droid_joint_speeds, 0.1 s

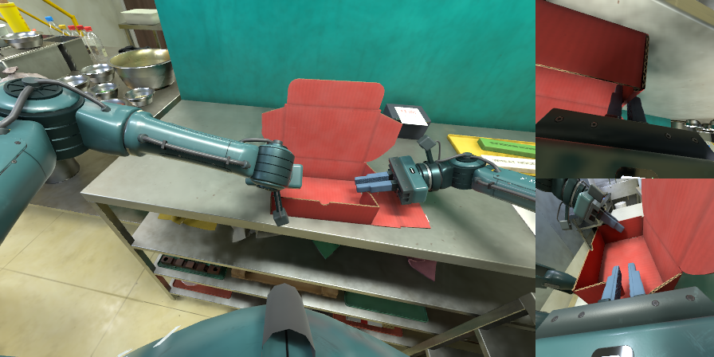R joints 72 57 -93 77 -15 62 -104, 504 -195 55, 5 95 -30, 100 -5 1, 14. L joints 94 17 -107 107 47 -76 99, 511 11 51, 65 -2 -76, 3 100 0, 10. Torso joints 325. Base. Head 4 44. Camera 111 5 437, 72 5 -69, 6 -100 0

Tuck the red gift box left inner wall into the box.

[0.00, -0.02, 0.00, -0.03, 0.00, 0.01, 0.00, 0.87, -0.12, -0.04, -0.05, -0.11, -0.11, 0.07, 0.01, 0.94, -0.001, 0.000, 0.000, 0.00, 0.00, 0.00]
